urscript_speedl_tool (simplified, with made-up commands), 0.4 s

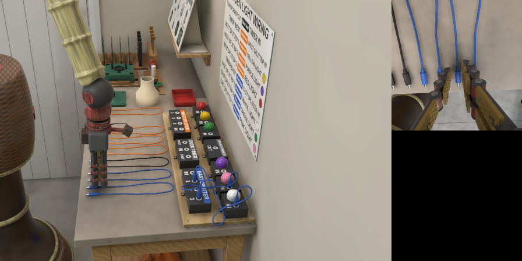R -247 794 1043, -5 100 -1, 15 0 -99, 19. Base. Camera 831, 2 51 86, 100 -5 0

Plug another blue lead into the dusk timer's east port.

speedl(in_tool([-0.001, -0.001, 0.039, 0.00, 0.00, 0.00]), a=5)
rq_move(219)
set_base([0.000, 0.000, 0.000])
